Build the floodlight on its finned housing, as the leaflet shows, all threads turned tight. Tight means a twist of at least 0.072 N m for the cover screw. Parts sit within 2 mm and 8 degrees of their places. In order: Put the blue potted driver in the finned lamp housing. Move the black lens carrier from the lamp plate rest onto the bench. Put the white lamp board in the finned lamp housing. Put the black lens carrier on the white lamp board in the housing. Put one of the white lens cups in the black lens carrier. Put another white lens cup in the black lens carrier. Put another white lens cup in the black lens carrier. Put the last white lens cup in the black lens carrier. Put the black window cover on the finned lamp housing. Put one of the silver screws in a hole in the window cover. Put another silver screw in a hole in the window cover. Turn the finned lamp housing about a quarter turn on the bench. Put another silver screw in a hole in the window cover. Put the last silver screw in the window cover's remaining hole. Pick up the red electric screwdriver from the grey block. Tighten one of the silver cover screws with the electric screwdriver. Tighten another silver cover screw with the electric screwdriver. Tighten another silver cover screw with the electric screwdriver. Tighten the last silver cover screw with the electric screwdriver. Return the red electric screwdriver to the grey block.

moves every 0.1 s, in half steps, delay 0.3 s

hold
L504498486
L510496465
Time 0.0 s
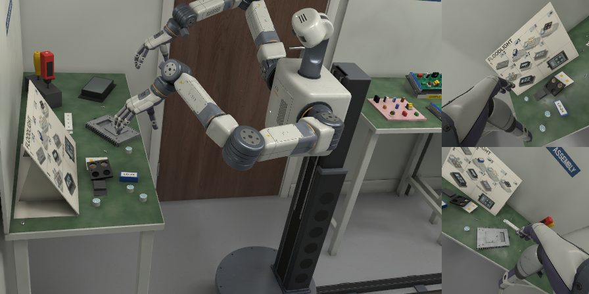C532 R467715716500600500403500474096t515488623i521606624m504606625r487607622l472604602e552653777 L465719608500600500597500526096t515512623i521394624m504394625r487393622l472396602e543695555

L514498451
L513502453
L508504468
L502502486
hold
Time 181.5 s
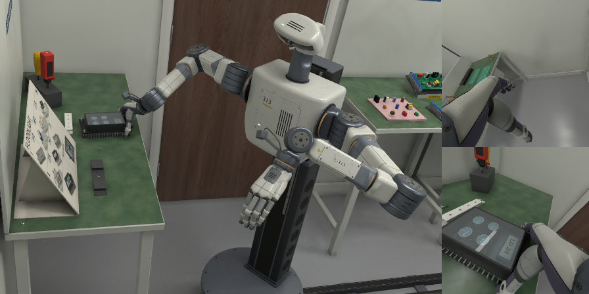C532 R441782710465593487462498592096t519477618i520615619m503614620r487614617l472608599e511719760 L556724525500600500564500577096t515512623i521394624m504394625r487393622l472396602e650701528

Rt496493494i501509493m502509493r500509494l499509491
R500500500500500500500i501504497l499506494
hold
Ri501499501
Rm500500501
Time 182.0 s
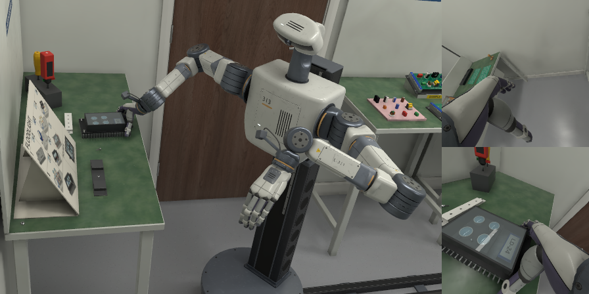C532 R440783710465593485461500592096t517467610i520626610m503625612r487624610l471619590e512719760 L556724525500600500564500577096t515512623i521394624m504394625r487393622l472396602e650701528

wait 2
R500488500
R500474500
R502458501
R502452501
R500466500
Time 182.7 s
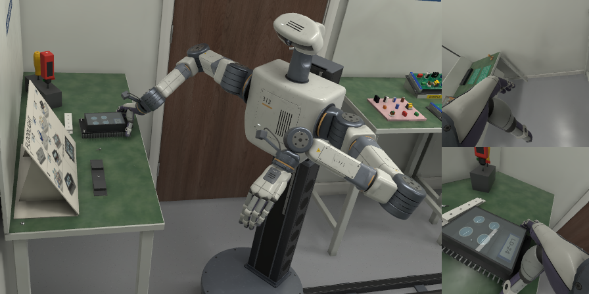C532 R440782710465593486461500592096t515467610i521626610m504626612r487627608l470622587e512719760 L556724525500600500564500577096t515512623i521394624m504394625r487393622l472396602e650701528

R500486500
hold
hold
R500500500
R500494500
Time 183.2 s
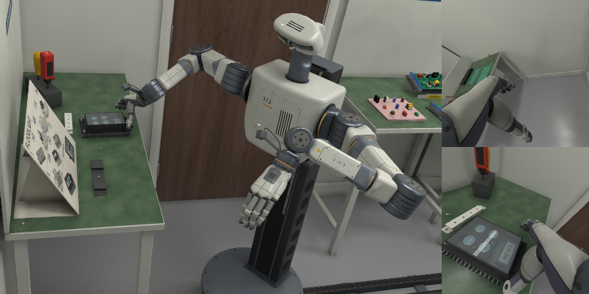C532 R441774710465593486461500592096t515467610i521626610m504626612r487627608l470622587e514718761 L556724525500600500564500577096t515512623i521394624m504394625r487393622l472396602e650701528

R500484500
R500472500
R500462500e506506501
R500466500
R500480500
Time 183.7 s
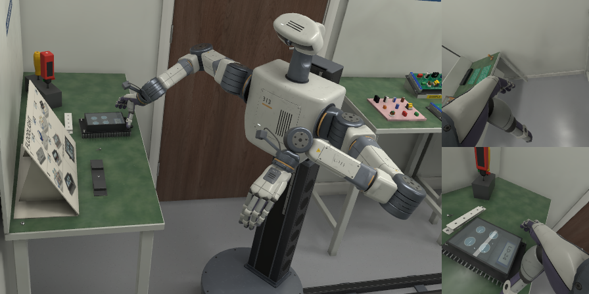C532 R440771710465593486461500592096t515467610i521626610m504626612r487627608l470622587e514718761 L556724525500600500564500577096t515512623i521394624m504394625r487393622l472396602e650701528

hold
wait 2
Rt500502502i499498503m500493502r500499501
Rt501507506i497491507m500462504r500480507l501492508
Rt501514510i495484511m501431486r500435499l503461519
Rt497518510i495483510m502433468r502422473l507428504
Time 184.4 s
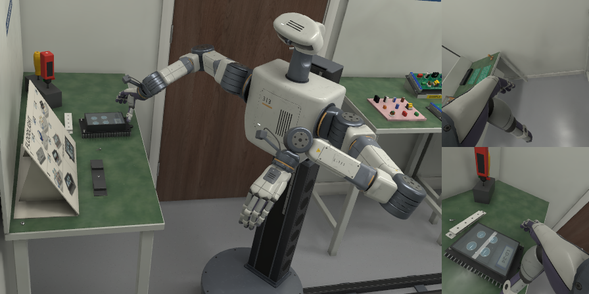C532 R441766710465593486461500592096t515467610i521626610m504626612r487627608l470622587e515719761 L556724525500600500564500577096t515512623i521394624m504394625r487393622l472396602e650701528

Rt500514507i497488506m502460464r503443455l507429469
Rr502477464l505459456
Rm500496491r501495484l502489472
Rt500500501m500498494l500500489
Rr500500498l500501496
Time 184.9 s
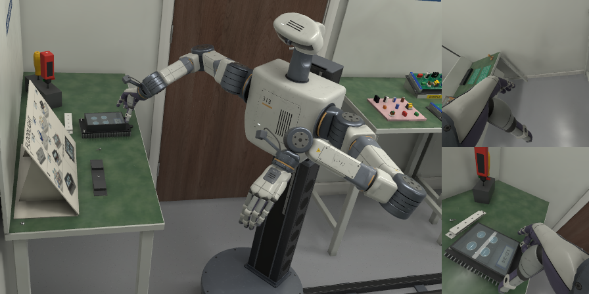C532 R441766710465593486461500592075t515487622i515607623m506547582r489543578l478541580e515719761 L556724525500600500564500577096t515512623i521394624m504394625r487393622l472396602e650701528

Rr500500498
Rr500500498
Rr500500498l501500499
Rr500500498
hold
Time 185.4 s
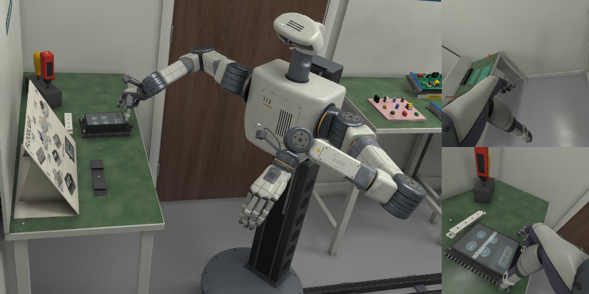C532 R441766710465593486461500592072t515488623i515606623m506544574r490541568l478539560e515719761 L556724525500600500564500577096t515512623i521394624m504394625r487393622l472396602e650701528

R500498500t500504501i500498501
R499480497t500515501i500482499
R498452495t500515501i500482498
R495424487501498498500i500486494
R492406474502498496500i501488484
R487410452i501489486e431454477
R480428429502498496500i501490491e409434463
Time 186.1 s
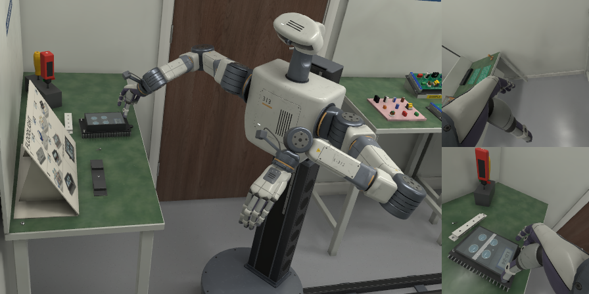C532 R440760709465593486461500592050t515501624i515588622m506544574r490540567l479539559e514719761 L556724525500600500564500577096t515512623i521394624m504394625r487393622l472396602e650701528

R475466410t500505494i501491498e399436447
R472502402501498498500t500511485i501488500
R475538405501498498500t500511484i501495500
R477560417502498496500t500509488i500495500
R481580430t501508495i500498500
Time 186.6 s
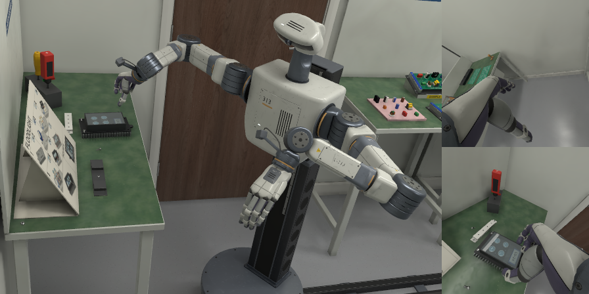C532 R435744691468594486460500591030t516511619i517568608m506544574r490540567l479539559e492706750 L556724525500600500564500577096t515512623i521394624m504394625r487393622l472396602e650701528

R484590444t501510498
R489600457499498497500t501511499
R492604470t500501499i501496498r500500499
R496594480501498498500t501504497i502490495m500500497r500500497l500500498
R498574490501498498500t501501500i500500499m500500501r500500499l500499500
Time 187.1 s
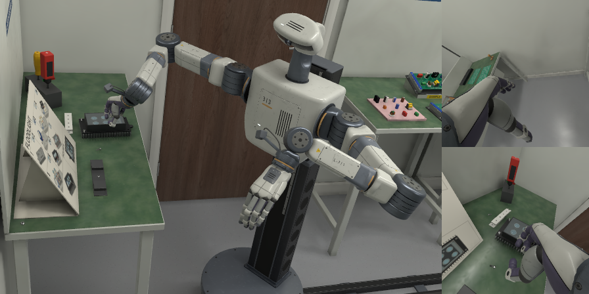C532 R431761675470594487459499591015t517524607i517565608m506544574r490540567l479539559e478703737 L556724525500600500564500577096t515512623i521394624m504394625r487393622l472396602e650701528

R499544497t500503501i499503502m500500501l500500501
R500520500t500501500i499502501m500500501l500500501
Rt500501500i500502501r500500501
hold
hold
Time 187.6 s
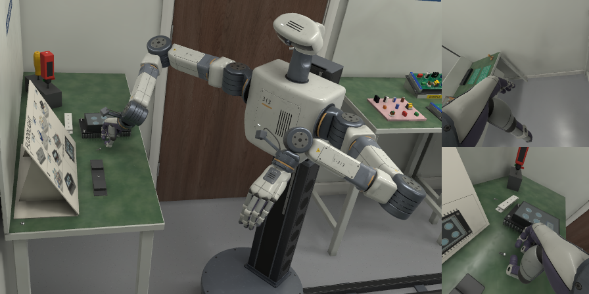C532 R430780671472595487458500591009t517529606i518562607m506543574r490540566l479539559e472705729 L556724525500600500564500577096t515512623i521394624m504394625r487393622l472396602e650701528

Rm500500501
hold
R494508495
R484518486500498500500
R482526485500496500500
R487524490
R493520497
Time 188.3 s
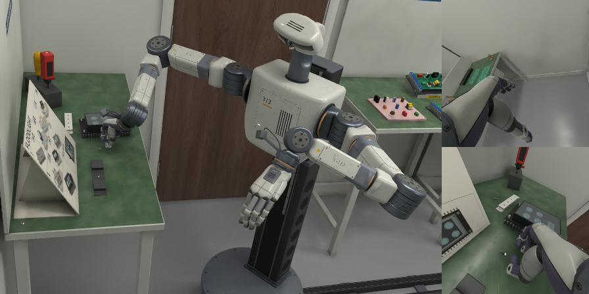C532 R429781671472595487457500590008t517530606i518564608m506543575r490540566l478539559e472705728 L556724525500600500564500577096t515512623i521394624m504394625r487393622l472396602e650701528

R496514498
R498508499
hold
hold
Rt500504500i500495500
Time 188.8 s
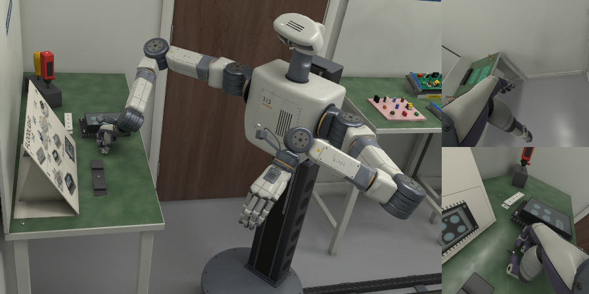C532 R427786669472595486456500590008t517530606i518564608m506543575r490540566l478539559e469706725 L556724525500600500564500577096t515512623i521394624m504394625r487393622l472396602e650701528

hold
Rt500504500i500495500
Ri501495500
Rt500502500i501495500
Rt500502500i501495500
Rt500503500i500495500
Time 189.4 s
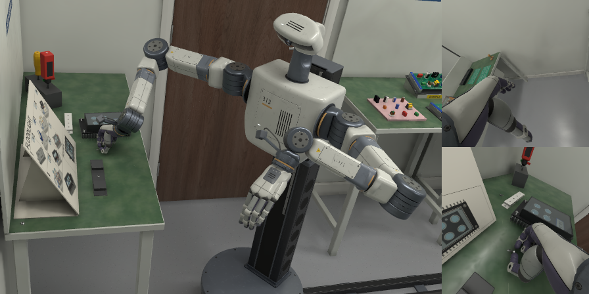C532 R427786669472595486456500590002t518534606i518559608m506543575r490540566l478539559e469706725 L556724525500600500564500577096t515512623i521394624m504394625r487393622l472396602e650701528

Rt500499499i500499499m500500499
Rt500502498i500497497m500500497r500500498l501500498
Rr500500497
Rt501504499i501497499m500500497r500500497l501500497
Rm500500497r500500497
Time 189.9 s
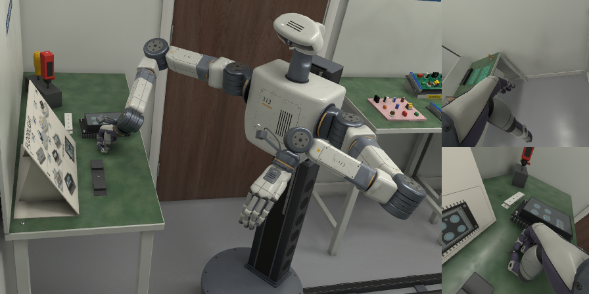C532 R427786669472595486456500590000t517535607i519554609m506543574r490540566l478539559e470706725 L556724525500600500564500577096t515512623i521394624m504394625r487393622l472396602e650701528

R500498500m500500497r500500497l501500498
R498494499i500496498m500500497r500500497l500500498
R498486499t500504498m500500497r500500497l500500498
R500480500
R502478501m500500497r500501498l500501498
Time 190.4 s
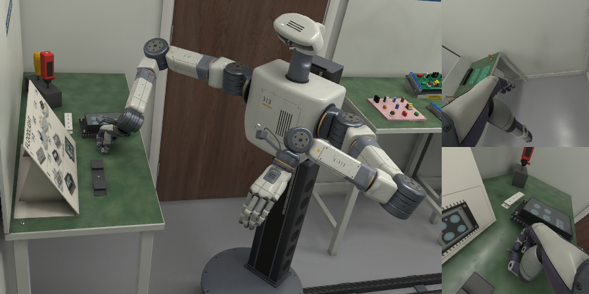C532 R427786669472595486456500590000t518535606i519554608m506544569r490540562l479539556e470706725 L556724525500600500564500577096t515512623i521394624m504394625r487393622l472396602e650701528

R500476500
R500474500
R500482500m500501499r500501499l500501499
hold
hold
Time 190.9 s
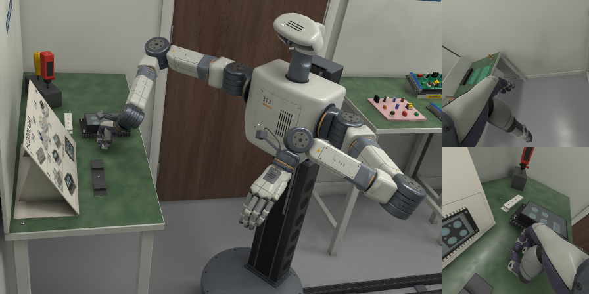C532 R427781669472595486456500590000t518535606i519554608m507544565r490541559l479540553e470706726 L556724525500600500564500577096t515512623i521394624m504394625r487393622l472396602e650701528

R500500500501498498500
R498488504506482492500
R498476508508464486500
R502470519514450480500
R505470527519440478500
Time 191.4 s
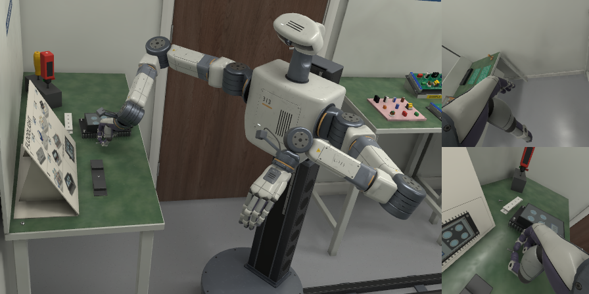C532 R427779669473595486455500589000t518535606i519554608m507545564r490542558l478541552e471705727 L556724525500600500564500577096t515512623i521394624m504394625r487393622l472396602e650701528

R507472532523436480500
R509476533524434482500e545502551 Le501500498
R511480534525434483500e545504547
R512484536528434487500e546506543
R514486537530436492500
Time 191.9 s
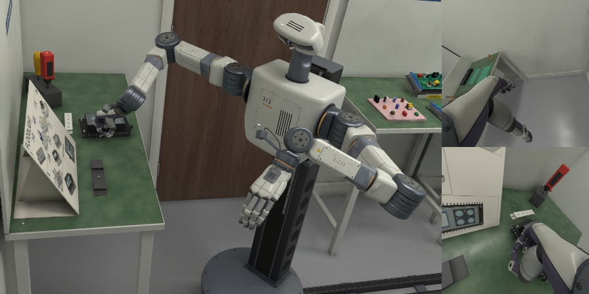C532 R429772675495600494419500559000t518535606i519554608m507545564r490542558l478541552e478703738 L556724525500600500564500577096t515512623i521394624m504394625r487393622l472396602e650701528

R514488537531436494500
R516490538530434496500
R516492538530434501500
R519494540531436505500
R519494540530436507500e564492543
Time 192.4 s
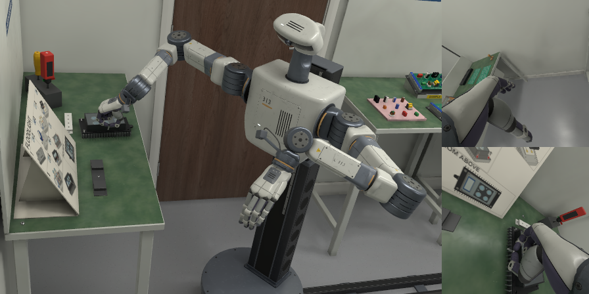C532 R432768685501598519400500506000t518535606i519554608m507545564r490542558l478541552e489704748 L556724525500600500564500577096t515512623i521394624m504394625r487393622l472396602e650701528

R519494540528436511500
R520496542526434514500
R521500545527434519500
R519500544524436520500
R519502544520436523500e593464527
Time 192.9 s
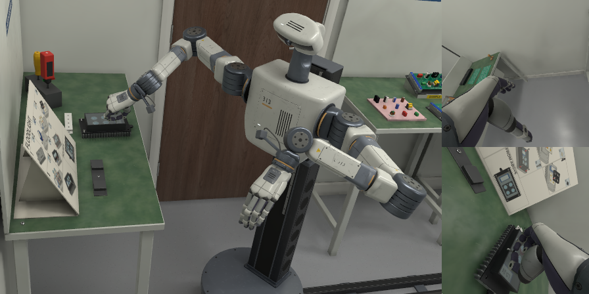C532 R436766696475589539416500446000t518535606i519554608m507545564r490542558l478541552e509700761 L556724525500600500564500577096t515512623i521394624m504394625r487393622l472396602e650701528

R519502546518436524500e592466520
R517504550514434526500e588472514
R515506549512436527500
R514510551508434530500
R512516550504434530500
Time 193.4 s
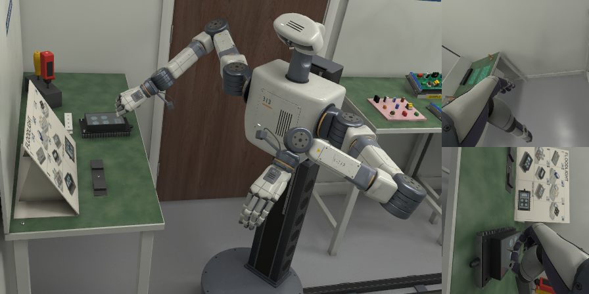C532 R439766706442575532452500412000t518535606i519554608m507545564r490542558l478541552e527693766 L556724525500600500564500577096t515512623i521394624m504394625r487393622l472396602e650701528

R509522548502434529500
R504526544498436528500
R498528528496448523500
R494526513497460516500
R495520502498478510500
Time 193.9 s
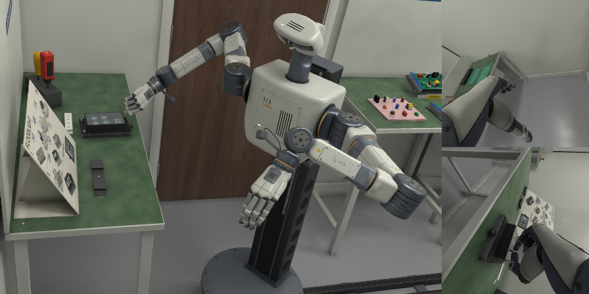C532 R441769718416555495507500400000t518535606i519554608m507545564r490542558l478541552e542694768 L556724525500600500564500577096t515512623i521394624m504394625r487393622l472396602e650701528

R498516499
R500510500
hold
hold
hold
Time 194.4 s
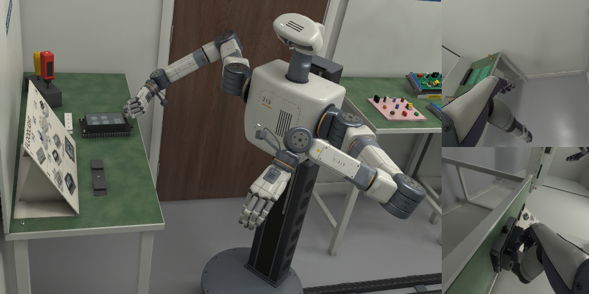C532 R440774720415545473530500405000t518535606i519554608m507545564r490542558l478541552e538704768 L556724525500600500564500577096t515512623i521394624m504394625r487393622l472396602e650701528

R495502502
R490504502
R492504503
hold
hold
hold
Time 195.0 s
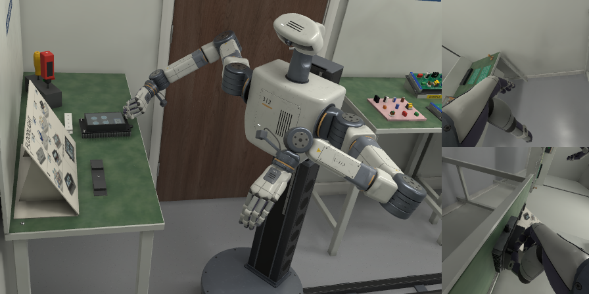C532 R439775720415545473530500405000t518535606i519554608m507545564r490542558l478541552e537705768 L556724525500600500564500577096t515512623i521394624m504394625r487393622l472396602e650701528

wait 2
R498502499
R500504500
R500504500
R500504500
R500504500
R500504500
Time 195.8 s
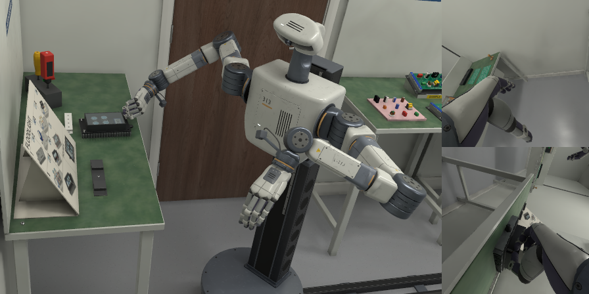C532 R439775720415545474530500405000t518535606i519554608m507545564r490542558l478541552e537705768 L556724525500600500564500577096t515512623i521394624m504394625r487393622l472396602e650701528

R502506501
R503506499
R503506499
hold
R502502501
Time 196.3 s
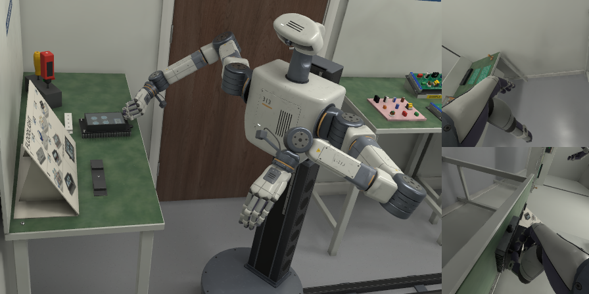C532 R439776720415545473530500405000t518535606i519554608m507545564r490542558l478541552e537706768 L556724525500600500564500577096t515512623i521394624m504394625r487393622l472396602e650701528

hold
R500500500
hold
hold
Rt500502499i501498499
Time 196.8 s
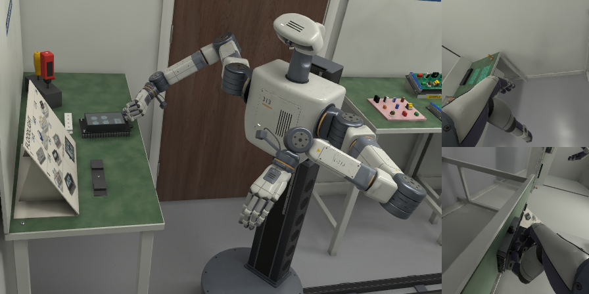C532 R440777720415545474530500405000t517535606i519554608m507545564r490542558l478541552e537706768 L556724525500600500564500577096t515512623i521394624m504394625r487393622l472396602e650701528

Rt499500500i500499500
Rt500498500i500502500
Rt500495501i499505500
Ri499508500m500500502r500500501l500500501
Rt500499500m500499505r500500503l500499504
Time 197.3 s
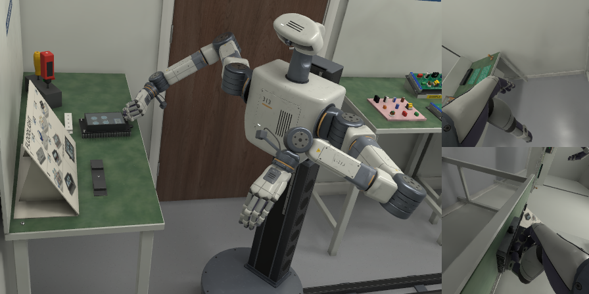C532 R439777720415545474530500405000t517535606i519554608m507545564r490542558l478541552e537706768 L556724525500600500564500577096t515512623i521394624m504394625r487393622l472396602e650701528

Rm500500506r500499504
Rm500500506l500500502
R502500501m500500505r500500502l500500502
R508496502r500500502
R517492506t501498500i500502500
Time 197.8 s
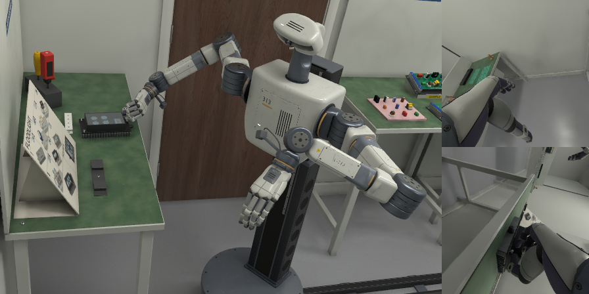C532 R439777720415545473530500405006t517532607i518562608m507544569r490541561l478540555e537706768 L556724525500600500564500577096t515512623i521394624m504394625r487393622l472396602e650701528

R529486509m500500501r500500502l501500502
R536484512t500498500r500500502
R536482512r500500502
R526486510l500499501e518476499
R514492504
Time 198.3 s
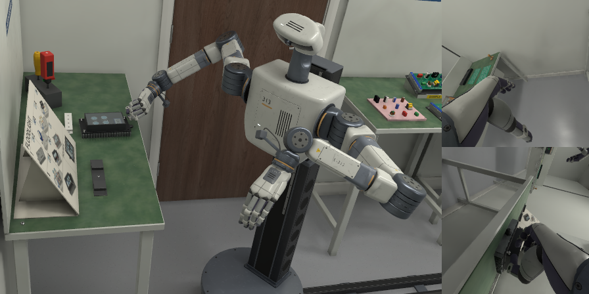C532 R444775722415545474530500405008t518531606i518564608m507544574r490541564l478540558e540705768 L556724525500600500564500577096t515512623i521394624m504394625r487393622l472396602e650701528

hold
hold
hold
R485486493502516492500t500501500i500499499e487466499
R469472486504534482500e484446497
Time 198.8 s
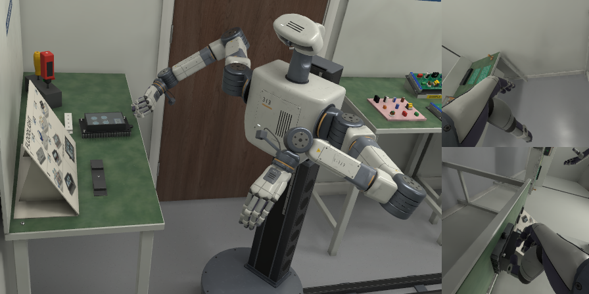C532 R448773723415545474530500405009t517530606i518564608m507544574r490541565l478539559e545700768 L556724525500600500564500577096t515512623i521394624m504394625r487393622l472396602e650701528

R450470475503550475500i500499500e469444495
R435476470502558472500e457462493
R426484469500562471500
R423486471497564472500
R420490472493564473500
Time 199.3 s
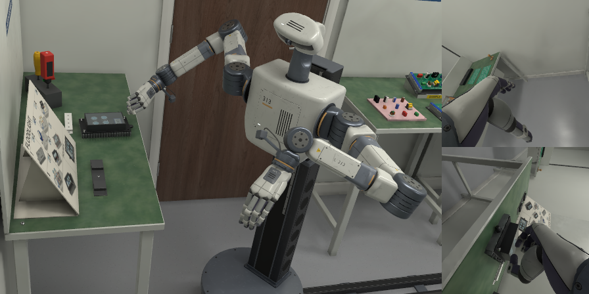C532 R441768721417556495505500400008t517531606i518563608m507544574r490541565l478539559e541692768 L556724525500600500564500577096t515512623i521394624m504394625r487393622l472396602e650700528

R420492472490562473500
R418494471487564474500
R419498474485564475500
R419500476481562478500
R419502476480562482500
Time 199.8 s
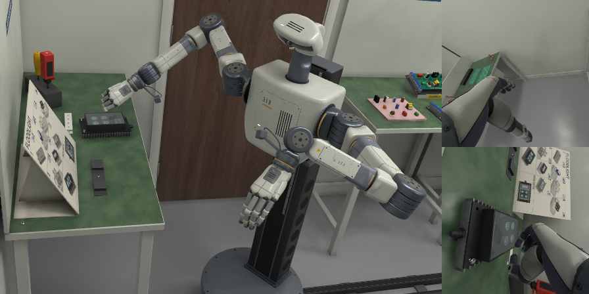C532 R423767715442575531453500412007t517531606i518563608m507544574r490541565l478539559e521687764 L556724525500600500564500577096t515512623i521394624m504394625r487393622l472396602e650701528

R419502476477564483500
R420504477476564485500
R420506479475562488500
R421510479473562492500
R422514482471562496500
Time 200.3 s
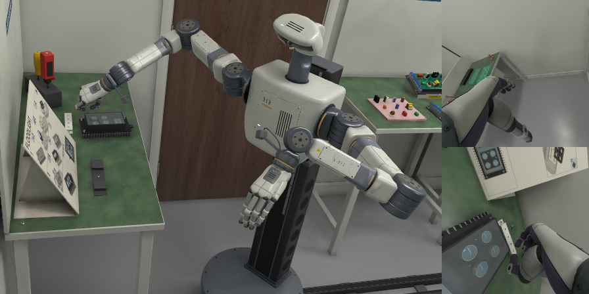C532 R404768709478590539414501450007t517531606i518563608m507544574r490541565l478539559e497693754 L556724525500600500564500577096t515512623i521394624m504394625r487393622l472396602e650701528

R426520484472562498500
R431528484473562501500
R439534485474560504500
R456536491478550505500
R475534497484538506500
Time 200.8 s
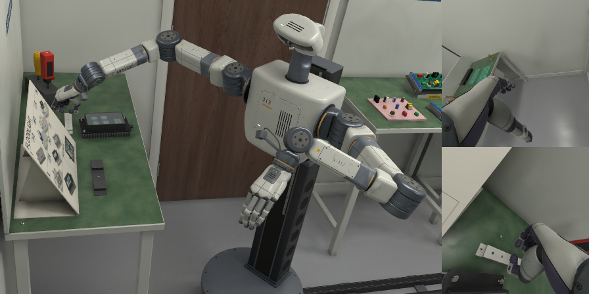C532 R386772704501598520400501502007t517531606i518563608m507544574r490541565l478539559e479702739 L556724525500600500564500577096t515512623i521394624m504394625r487393622l472396602e650701528

R491520500491520505500
hold
R500500500
hold
hold
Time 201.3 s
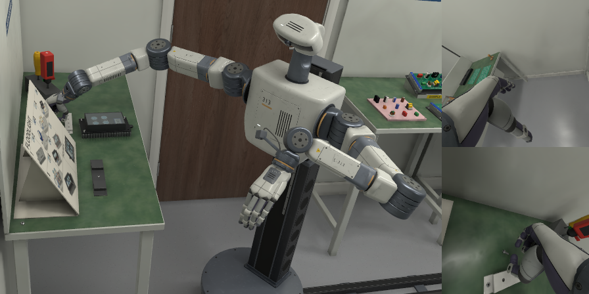C532 R378779701502600505406501534007t517531606i518563608m507544574r490541565l478539559e471707728 L556724525500600500564500577096t515512623i521394624m504394625r487393622l472396602e650701528

R495514491493500501500
R493528486487498505500
R494532489
R497526497495500502500
R498518499
R500512500
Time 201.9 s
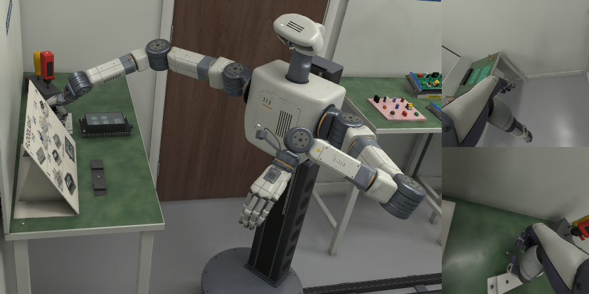C532 R377783699500600499406500533007t517531606i518563608m507544574r490541565l478539559e471708727 L556724525500600500564500577096t515512623i521394624m504394625r487393622l472396602e650701528

hold
R500502500
hold
Rt500504500i500495500
hold
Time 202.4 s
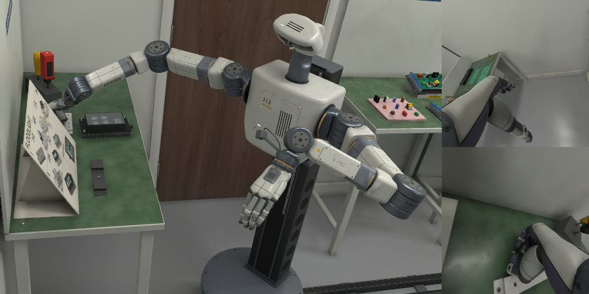C532 R377786699500600498406501534007t517531606i518563608m507544574r490541565l478539559e471709726 L556724525500600500564500577096t515512623i521394624m504394625r487393622l472396602e650701528

Rt500504500i501495500
Ri501495500
Rt500502500i501495500
Rt500497500i500495500
Rt500499499i500499499
Rt500502498i500498498m500500498r500500498l501500498
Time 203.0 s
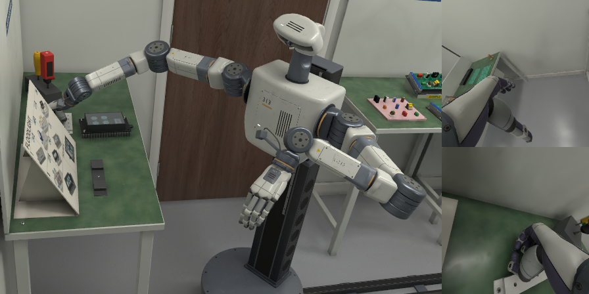C532 R377786699500600498406501534000t517535607i519557608m507544574r490541565l478539559e470709726 L556724525500600500564500577096t515512623i521394624m504394625r487393622l472396602e650701528

Ri501498497m500500497r500500497
Rt501504498i501496498m500500497l501500497
R500498500t501503499m500500497r500500497
R500490500m500500497r500500497l500500498
R500484500t500504499m500500497l500500498
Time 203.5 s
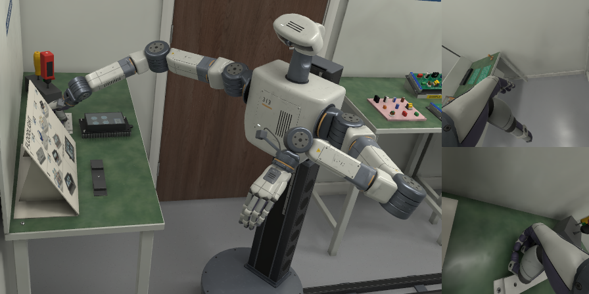C532 R377786699500600498406501534000t517535606i519554607m507544572r490541564l479539558e470709726 L556724525500600500564500577096t515512623i521394624m504394625r487393622l472396602e650701528

R500480500m500500497r500500497l500501498
R500476500m500500497l500501498
R500472500
R500476500m500501498r499501499l500501499
hold
